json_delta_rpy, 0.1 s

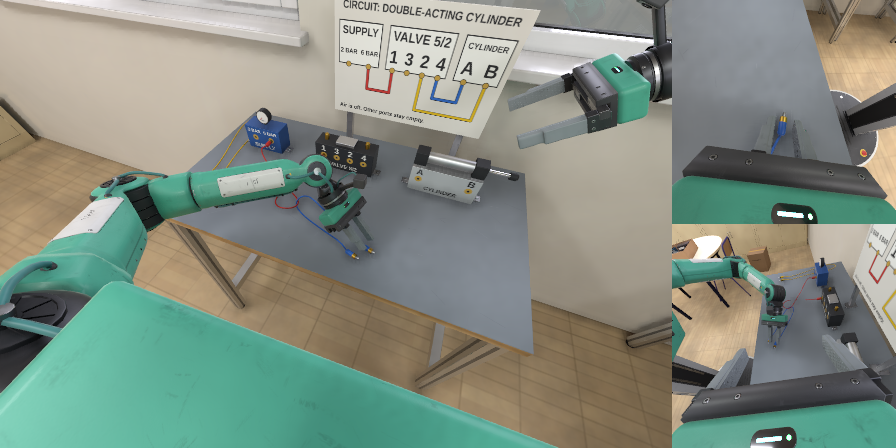R 590 -126 343, -5 82 -57, 100 4 -4, 110. L 499 79 34, -21 -67 -71, -95 30 0, 26. Base. Camera 127 25 569, 58 20 -79, 33 -95 0

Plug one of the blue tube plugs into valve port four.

{"left": {"position": {"x": 0.3, "y": -0.5, "z": -4.4}, "rotation": {"roll": 0.1, "pitch": -0.2, "yaw": -0.3}}}
